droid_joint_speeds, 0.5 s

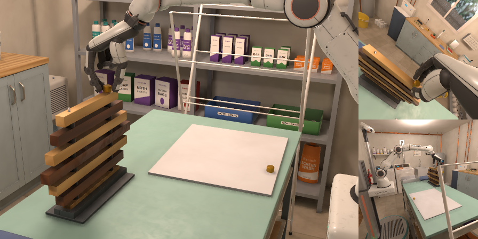R joints 6 36 60 -6 56 -30, 840 -42 313, 0 -1 -100, 100 9 0, 27, tips 21 42 177, 34 90 178, 9 91 178, -14 58 93, -31 56 82. Torso joints 575. Base. Camera 221 1047 664, 32 -88 -34, -94 -35 2

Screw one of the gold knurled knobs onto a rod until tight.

[0.17, 0.44, -0.72, 0.35, 0.88, -1.56, 0.80, 0.000, 0.000, 0.000, 0.000, 0.000, 0.000, 0.000, 0.000, 0.000, 0.000, -0.002, 0.002, 0.000, 0.000, 0.002, 0.000, 0.000, 0.000, 0.000]
